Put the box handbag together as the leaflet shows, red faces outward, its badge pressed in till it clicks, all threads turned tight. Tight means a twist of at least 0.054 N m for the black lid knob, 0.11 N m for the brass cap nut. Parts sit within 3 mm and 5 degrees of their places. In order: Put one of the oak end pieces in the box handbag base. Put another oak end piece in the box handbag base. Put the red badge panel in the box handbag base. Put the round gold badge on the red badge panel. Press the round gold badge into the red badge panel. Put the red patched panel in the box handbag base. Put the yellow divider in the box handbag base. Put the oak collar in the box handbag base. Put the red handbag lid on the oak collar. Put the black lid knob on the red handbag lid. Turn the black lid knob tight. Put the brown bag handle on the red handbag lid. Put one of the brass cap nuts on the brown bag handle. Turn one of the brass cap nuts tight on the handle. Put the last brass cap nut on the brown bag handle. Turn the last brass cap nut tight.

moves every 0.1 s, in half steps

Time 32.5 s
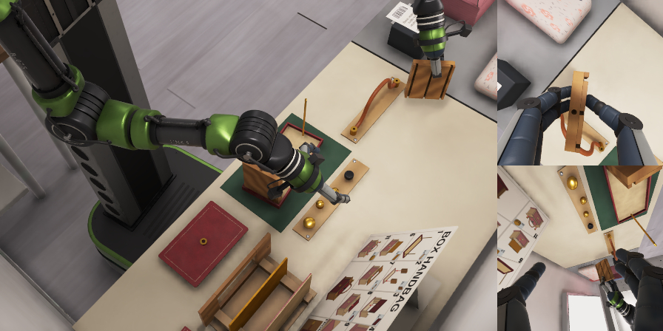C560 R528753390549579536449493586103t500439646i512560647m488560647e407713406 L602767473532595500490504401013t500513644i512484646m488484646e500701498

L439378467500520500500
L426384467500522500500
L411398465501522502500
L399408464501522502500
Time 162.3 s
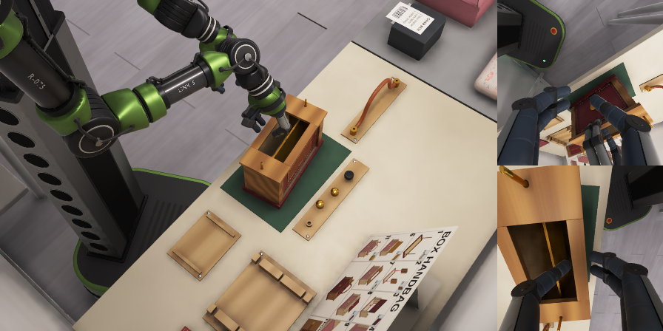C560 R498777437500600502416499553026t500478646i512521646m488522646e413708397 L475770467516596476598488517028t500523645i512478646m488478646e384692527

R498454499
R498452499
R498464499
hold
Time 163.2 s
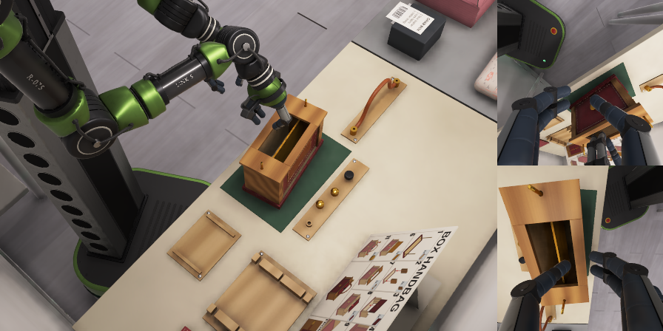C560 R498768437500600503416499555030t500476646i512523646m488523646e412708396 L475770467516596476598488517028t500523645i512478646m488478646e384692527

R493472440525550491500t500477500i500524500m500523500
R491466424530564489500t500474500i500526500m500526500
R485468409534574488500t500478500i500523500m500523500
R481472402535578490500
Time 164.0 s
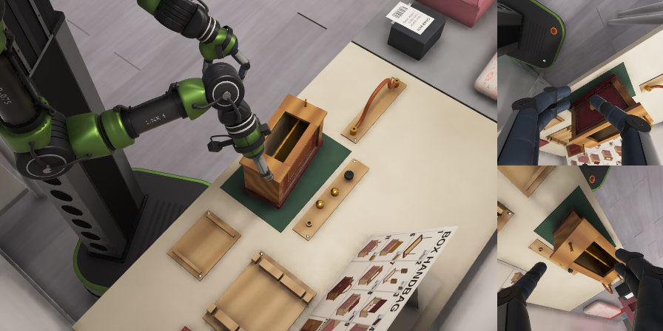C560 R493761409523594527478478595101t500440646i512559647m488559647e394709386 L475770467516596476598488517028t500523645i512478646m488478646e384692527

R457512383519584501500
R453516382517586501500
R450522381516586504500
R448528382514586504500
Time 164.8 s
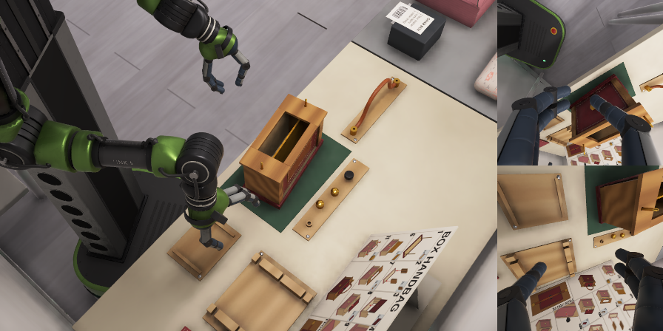C560 R478769370540591512565463566101t500440646i512559647m488559647e382707391 L475770467516596476598488517028t500523645i512478646m488478646e384692527

R441546384508584512500
R441550386508584512500
R441550386508582514500
R442552388508580514500
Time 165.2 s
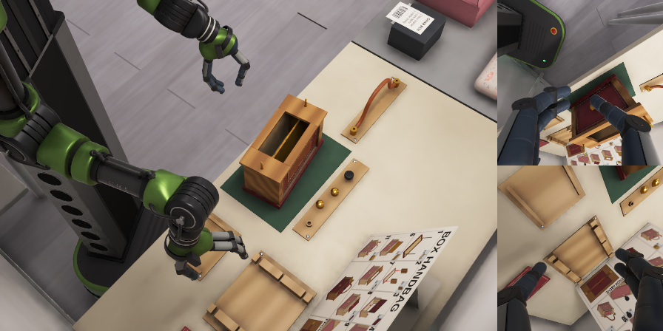C560 R468777350536593498590465526101t500440646i512559647m488559647e387708394 L475770467516596476598488517028t500523645i512478646m488478646e384692527

R442554388509578516500
R442556388510576520500
R442558388513572523500
R442558389515570525500
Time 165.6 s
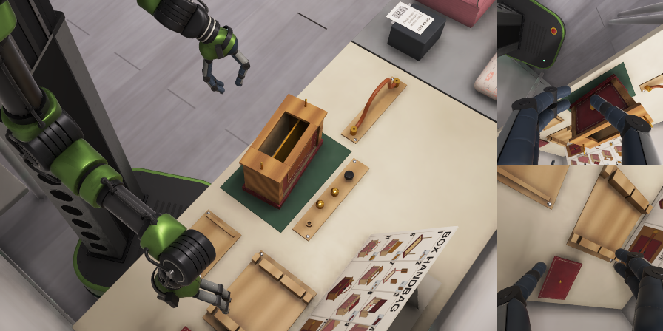C560 R458786332524597491595474483101t500440646i512559647m488559647e398709389 L475770467516596476598488517028t500523645i512478646m488478646e384692527

R442558389518566528500
R446556395520564528500
R451548408518554526500
R461536428514544521500
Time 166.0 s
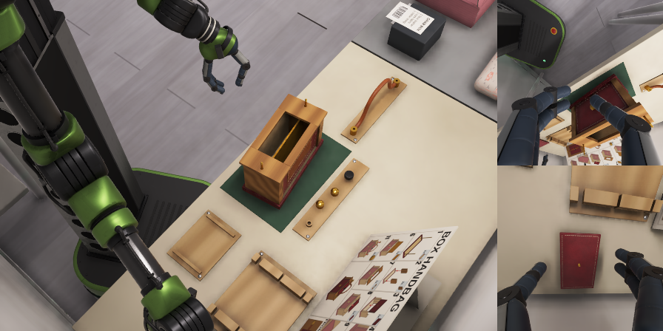C560 R449796315507600496585492448101t500440646i512559647m488559647e412707372 L475770467516596476598488517028t500523645i512478646m488478646e384692527

R473520456508528514500
R486508479504514507500
hold
hold
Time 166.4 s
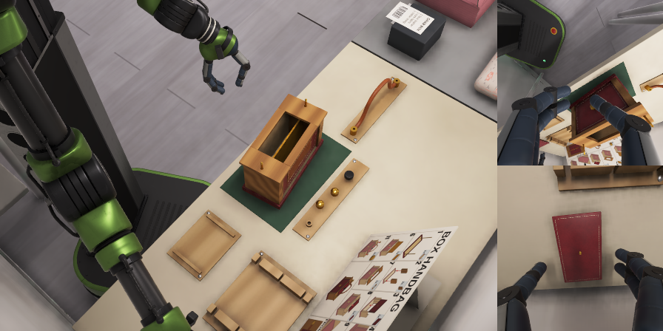C560 R446799309501600499578499438101t500440646i512559647m488559647e417704363 L475770467516596476598488517028t500523645i512478646m488478646e384692527

hold
hold
hold
hold
hold
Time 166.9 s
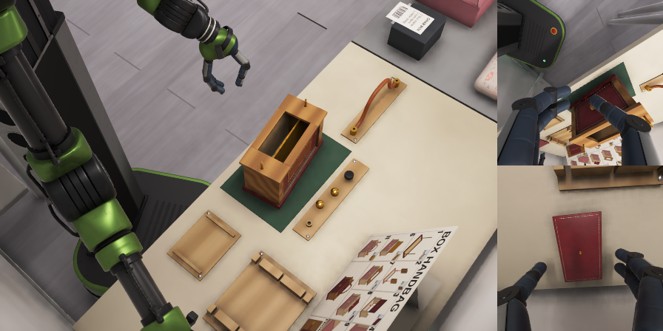C560 R446799309501600499578499438101t500440646i512559647m488559647e417704363 L475770467516596476598488517028t500523645i512478646m488478646e384692527

hold
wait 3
R501512504
R503526503
R503534503
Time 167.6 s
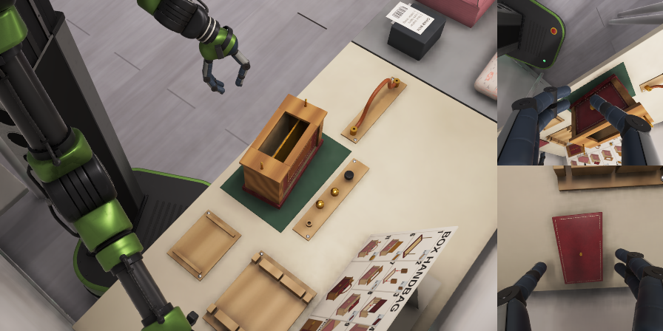C560 R446801309501600499578499438101t500440646i512559647m488559647e417704362 L475770467516596476598488517028t500523645i512478646m488478646e384692527

R502534501
R500532500499500498500
R500532500
R500530500
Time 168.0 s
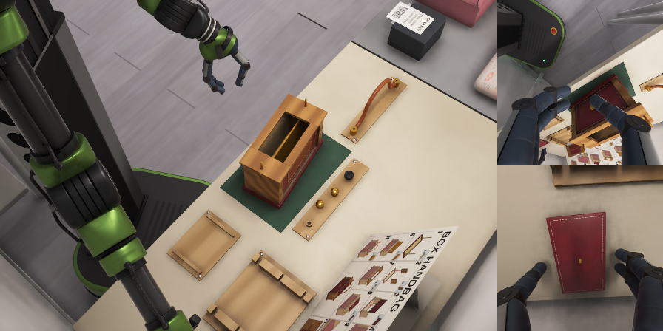C560 R447806309501600499578499438101t500440646i512559647m488559647e420702358 L475770467516596476598488517028t500523645i512478646m488478646e384692527

R499528502
R499518502
R499510502
hold
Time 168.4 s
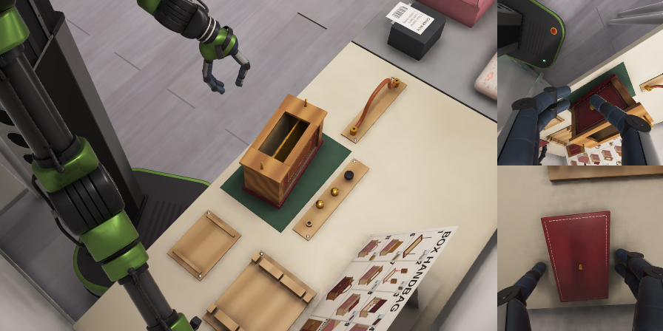C560 R447810309501600499578499438102t500440646i512559647m488559647e422700355 L475770467516596476598488517028t500523645i512478646m488478646e384692527

hold
hold
Rt500503500i500496500m500496500
Rt500511500i500488500m500489500
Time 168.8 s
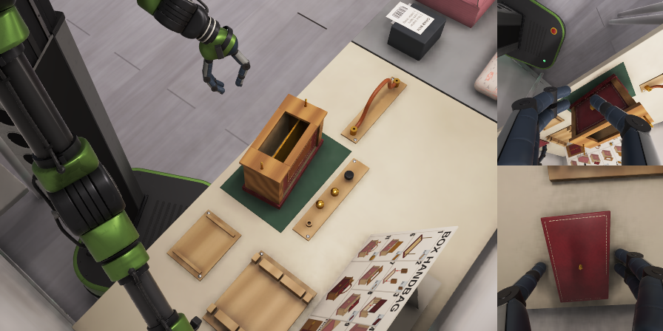C560 R446810309501600500579499438099t500441646i512557647m488557647e422700355 L475770467516596476598488517028t500523645i512478646m488478646e384692527

Ri500488500m500488500
Rt500511500i500489500m500489500
Rt500505500i500499500m500495500
Rt500501500i500499500m500499500
Rt500506500i500495500m500496500
Rt500513500i500490500m500491500
Rt500518499i500487499m500487499
Rm500488500
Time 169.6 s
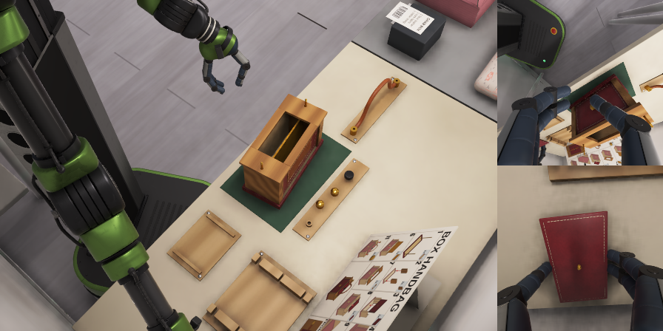C560 R446810309501600500578499438077t500451645i512545646m488546646e422700355 L475770467516596476598488517028t500523645i512478646m488478646e384692527

Rt500518499i500485499m500486499
Rt500518499i500485499m500485499
Rt500516499i500486499m500486499
Rt500514499i500488499m500489499
Rt500512500i500490500m500491500
Rt500510500i500492500m500492500
Rt500509500i500493500m500493500
Rt500508500m500494500
hold
Rt500509500m500493500
Rt500510500i500492500
R500492500500498500500m500492500
R502478499500496500500
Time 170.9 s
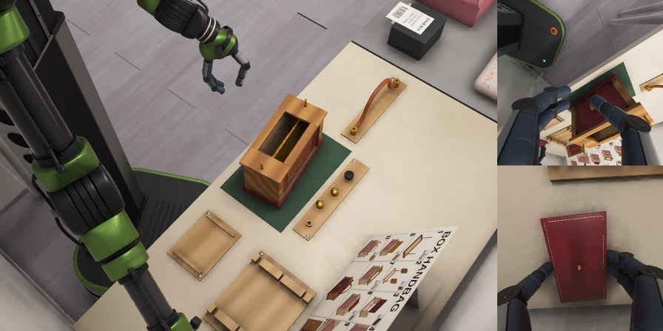C560 R447810309501600500579499438075t500452645i512544647m488545647e422700355 L475770467516596476598488517028t500523645i512478646m488478646e384692527

R519462493500486500500t500511500i500491499
R543448484501468498500t500512500i500490499m500491499
R567442479503452497500m500490499
R584438481504440499500
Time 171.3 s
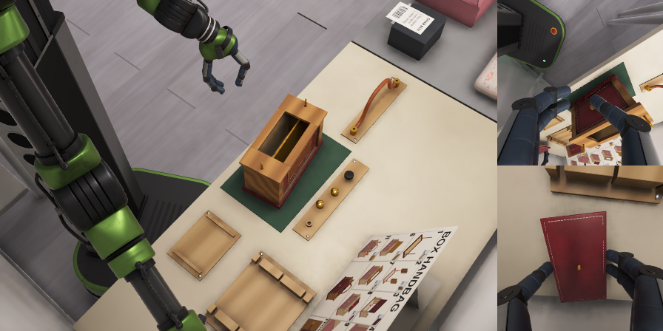C560 R454802307502600501589498454075t500452645i512544646m488544646e423701357 L475770467516596476598488517028t500523645i512478646m488478646e384692527

R588440494504432501500m500491500
R588444509505430505500t500511500m500492500
R582448533506430507500i500491500
R577454553505430509500t500510500i500492500
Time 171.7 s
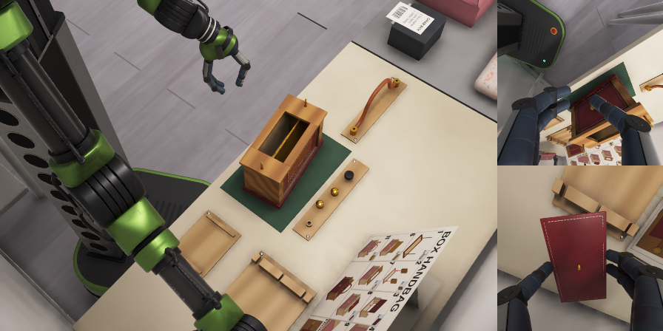C560 R468793308499600504600502492075t500452645i512544647m488545647e430699358 L475770467516596476598488517028t500523645i512478646m488478646e384692527

R569460576503430510500
R562466595501430510500t500511500i500491500
R552470610499430511500
R543472623498430509500t500512500i500490499m500490499
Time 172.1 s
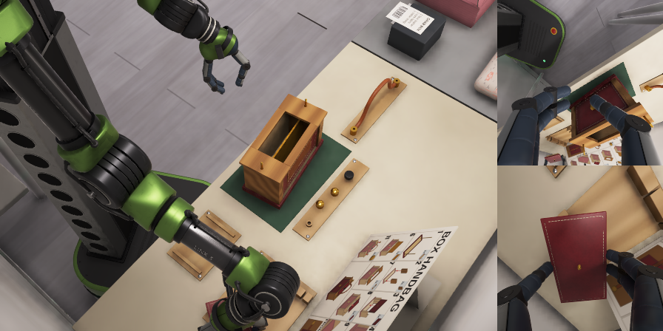C560 R478787324491600502595508531075t500452645i512544647m488545647e431701367 L475770467516596476598488517028t500523645i512478646m488478646e384692527

R535470632495430505500i500489499
R529466635494430500500
R525460634495430495500i500490499
R526454630495432491500
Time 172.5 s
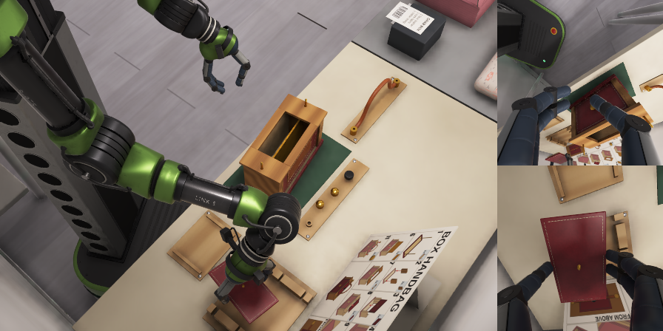C560 R484782345491599495575510565075t500452645i512544647m488544646e423706380 L475770467516596476598488517028t500523645i512478646m488478646e384692527

R529446625496432487500
R535440619497432482500t500511500i500491500m500492500
R542434613500432479500i500492500
R549432607502432479500
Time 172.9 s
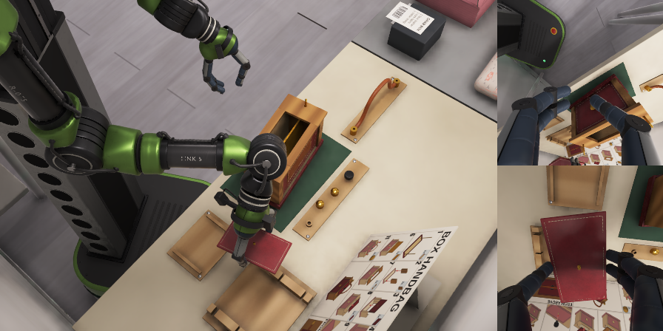C560 R490772365503600492545506589075t500452645i512544647m488545647e412708387 L475770467516596476598488517028t500523645i512478646m488478646e384692527

R552430606503432481500
R558432604503432481500t500512499i500490499m500490499
R561436606503432482500t500513499i500489499
R563442605504430484500
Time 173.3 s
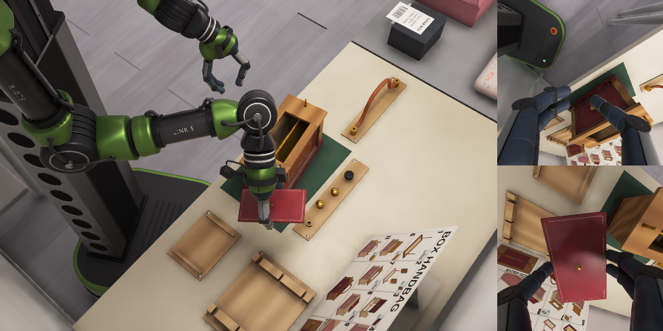C560 R499762380514599496513502599075t500452645i512544647m488544646e408709388 L475770467516596476598488517028t500523645i512478646m488478646e384692527

R559450608503430489500t500512500
R555462609500430492500
R550476613499430496500t500510500i500491499m500492500
R542492613496428501500
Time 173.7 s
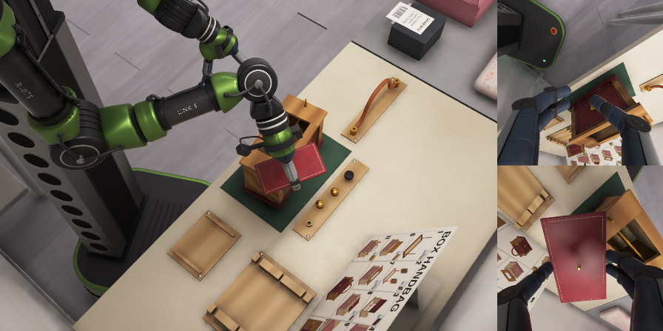C560 R510756400519598504469502595075t500452645i512544646m488544646e410708390 L475770467516596476598488517028t500523645i512478646m488478646e384692527

R532508614495430505500t500510500i500492500m500493500
R519526613493430510500
R502544610492432515500
R485560604489434520500t500512500i500490500m500491500
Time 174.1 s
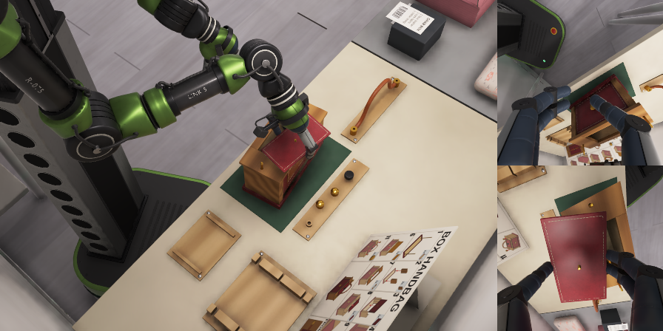C560 R512760419510599505434503575075t500452645i512544647m488545647e416707394 L475770467516596476598488517028t500523645i512478646m488478646e384692527

R476566592489442520500i500489499m500490499
R473562574490452517500t500513499
R477546552494466514500m500489499
R485526527
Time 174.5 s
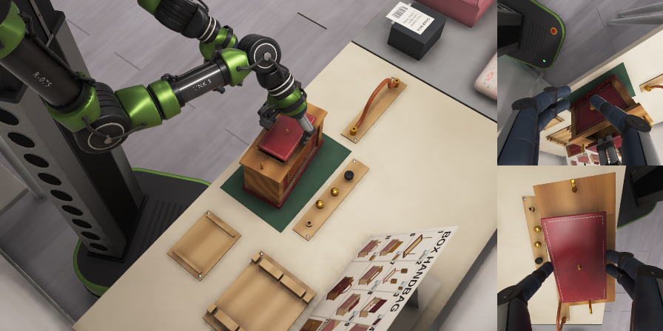C560 R509770431500600500417499556074t500453645i512544647m488544646e419706398 L475770468516596476598488517028t500523645i512478646m488478646e384692527

hold
Rt500511500i500491499m500491500
Rt500509500m500492500
Ri500492500m500493500
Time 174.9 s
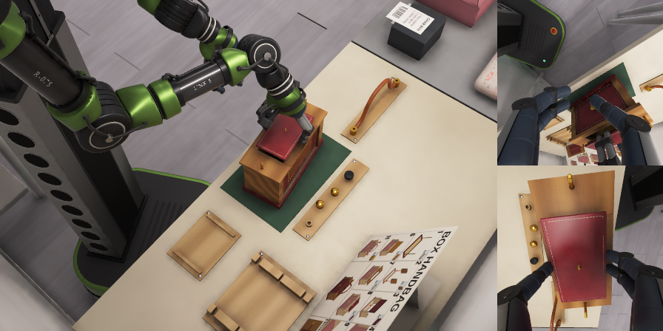C560 R508771432498600500416499554075t500452645i512544646m488545647e419706398 L475770467516596476598488517028t500523645i512478646m488478646e384692527

hold
Rt500510500m500492500
Rt500511500i500490499m500491499
Rt500512500i500489499m500490499
Rt500513499m500489499
Rm500490499
Rt500512500m500491500
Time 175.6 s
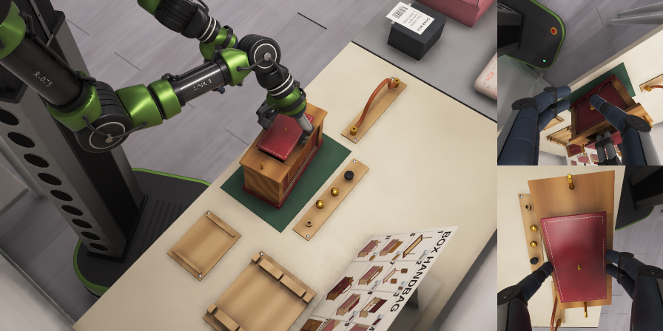C560 R508771432499600500416499554074t500453645i512544646m488544646e419706398 L475770467516596476598488517028t500523645i512478646m488478646e384692527

hold
Rt500510500i500491500m500492500
Ri500492500
hold
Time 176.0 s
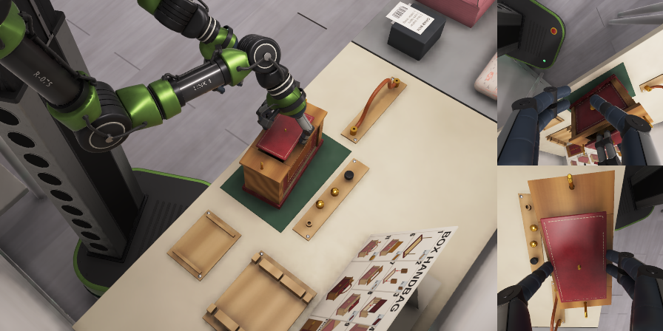C560 R508771432499600500416499554075t500452645i512544646m488544646e419706398 L475770467516596476598488517028t500523645i512478646m488478646e384692527

Rt500511499i500490499m500491499
Rt500512499m500490499
Ri500489499
Rt500512500i500490499
Rt500511500i500491499m500492499
Rt500510501i500492500m500492500
Rt500510500m500493500
hold
Rt500513499i500490499m500490499
R498500499t500515499i500488499m500488499
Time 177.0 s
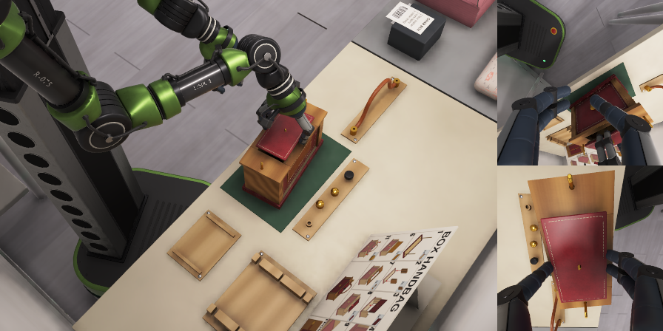C560 R508771432499600500416499554075t500452645i512544647m488545646e419706398 L475770467516596476598488517028t500523645i512478646m488478646e384692527

R495506497501500498500
R493510498t500513499m500489499
R493510498t500512499i500489499m500490499
R496510499t500511500i500490500m500491500
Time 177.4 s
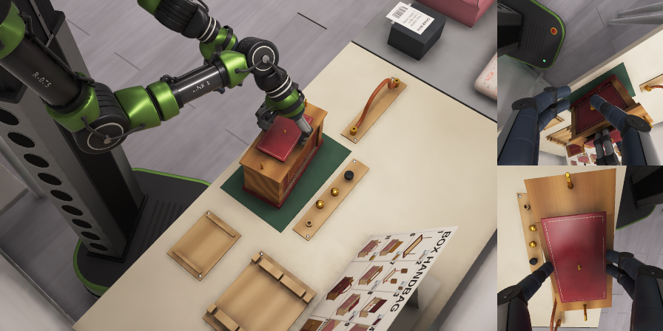C560 R508772431499600501416499554074t500453645i512544646m488544646e419707398 L475770467516596476598488517028t500523645i512478646m488478646e384692527

R496510499t500510500i500491500m500492500
R498508499t500509500i500492500
R498504499
Rt500511500i500490499m500491500
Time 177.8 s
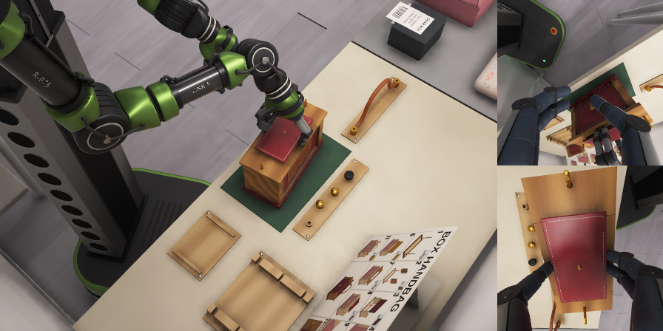C560 R507773431499600501416499554075t500452645i512544647m488545647e419706398 L475770467516596476598488517028t500523645i512478646m488478646e384692527

Rt500512500
Rm500490499
hold
Rt500509500i500492500m500493500
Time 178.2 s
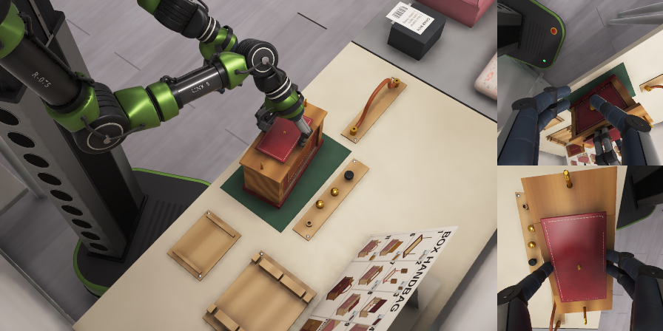C560 R507773431500600501416499554075t500452645i512544646m488544646e419707398 L475770467516596476598488517028t500523645i512478646m488478646e384692527

Rt500503500i500497500m500498500
Rt500499500i500501500m500501500
Rt500498500i500503500m500502500
Rt500497500i500504500m500504500
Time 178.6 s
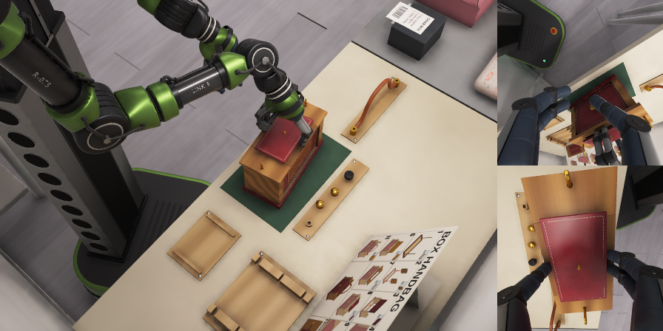C560 R507773431500600501416499554079t500450645i512546646m488546646e419707398 L475770467516596476598488517028t500523645i512478646m488478646e384692527

Rt500496500i500504500m500504500
Rt500488500i500514500m500514500
Ri500517500m500516500
Rt500494500i500516499m500514499
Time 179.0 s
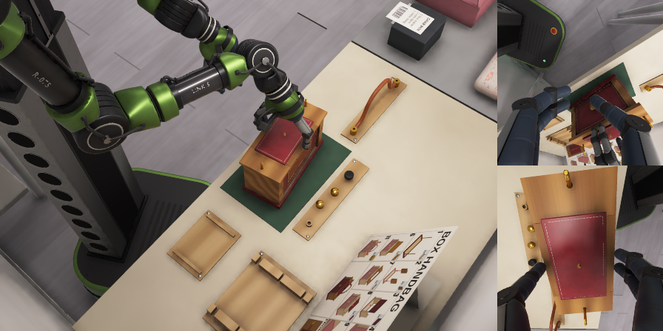C560 R507774431499600501416499554101t500440645i512558647m488558647e419707398 L475770467516596476598488517028t500523645i512478646m488478646e384692527

R498500499499500498500i500504500m500503500
Ri500498500m500498500
Ri500496500
Ri500497500
hold
R499494498
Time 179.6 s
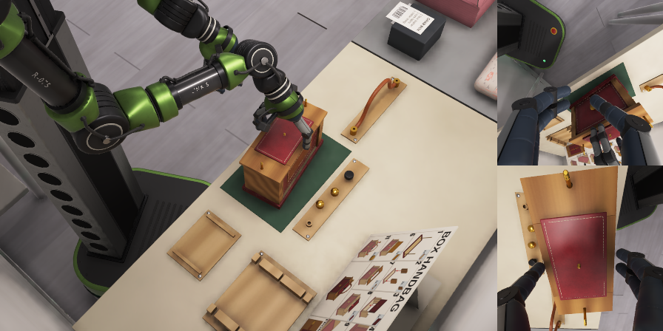C560 R507774431500600501416500554105t500439645i512560646m488561646e418707398 L475770467516596476598488517028t500523645i512478646m488478646e384692527

R499478498
R501460496502504499500
R507448479506516498500
R516444460509532495500
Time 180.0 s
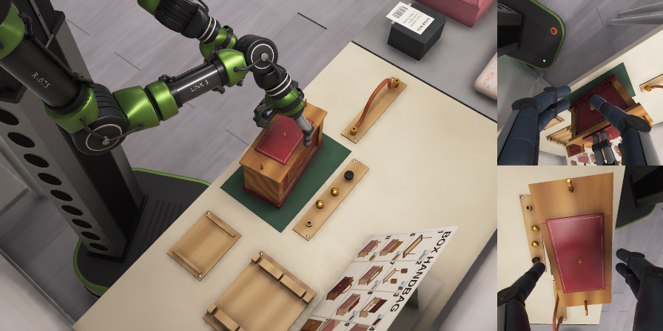C560 R508769431501600502418499557105t500439645i512560646m488561646e418707397 L475770467516596476598488517028t500523645i512478646m488478646e384692527

R526448437514552492500
R535454418518566489500
R542464405522578488500
R544474398523582487500
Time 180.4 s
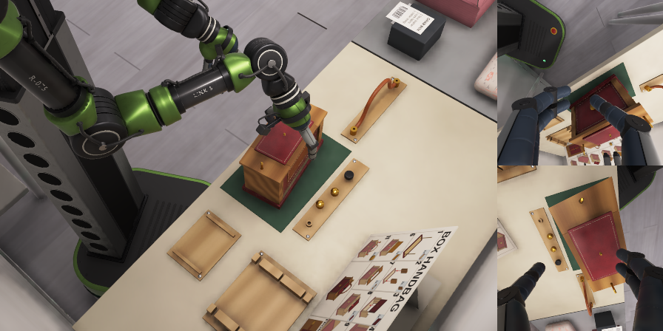C560 R513761419508599510441496580105t500439645i512560646m488561646e419707395 L475770467516596476598488517028t500523645i512478646m488478646e384692527

R546486396523586487500
R544498396523586485500
R544512396523586485500
R544524396523586485500
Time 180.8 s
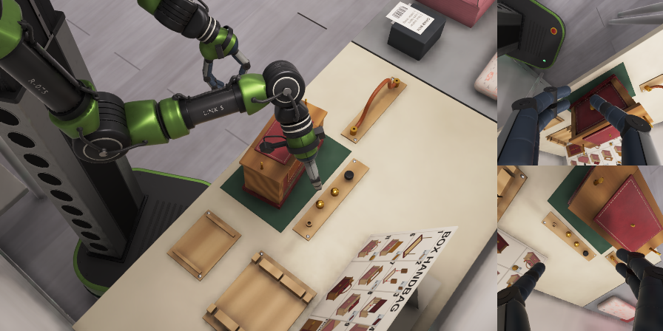C560 R521760402522596517484486598105t500439645i512560646m488561646e422706392 L475770467516596476598488517028t500523645i512478646m488478646e384692527

R544536398522584488500
R542544403522582488500
R537546415518572489500
R529540432514558490500
